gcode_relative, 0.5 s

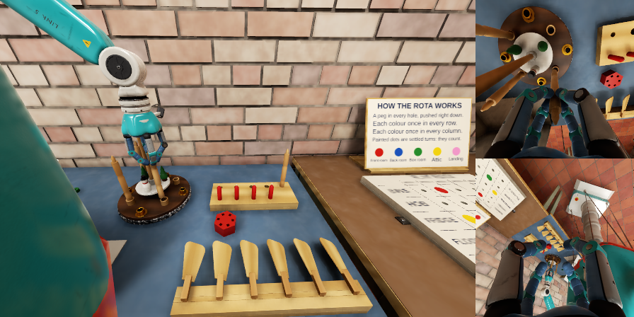R 299 -299 1256, 11 40 -91, -87 48 11, 40, tips 0 -26 123, 27 0 123, 0 27 123, -27 0 123. L 234 497 964, 0 0 -100, 99 -10 0, 10, tips 0 11 123, 11 0 123, 0 -12 123, -12 0 123. Base. Head 46 28. Camera 139 66 1166, 61 64 -47, 72 -70 0

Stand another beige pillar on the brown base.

T1 G91 G1 X0.0 Y0.0 Z0.0 A0.0 B0.0 C0.0 S39.8
T2 G91 G1 X1.9 Y-0.2 Z-4.4 A-0.3 B-0.3 C-0.5 S0.0
